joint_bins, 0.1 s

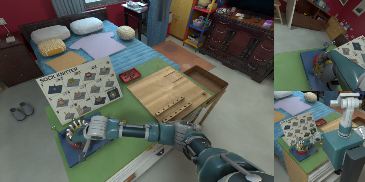R joints 38 21 -68 102 34 -60 14, 445 117 100, 1 1 -100, 56 83 1, 19, tips 15 29 124, 24 62 126, 6 64 125, -10 43 56, -22 42 51. Torso joints 805. Base. Head -20 47. Camera 128 -29 746, 64 -23 -73, -34 -94 0

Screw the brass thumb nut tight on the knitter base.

140 130 121 118 165 137 84 54 128 127 128 128 129 128 128 128 128 128 128 128 128 128 128 128 128 128 128 128 128
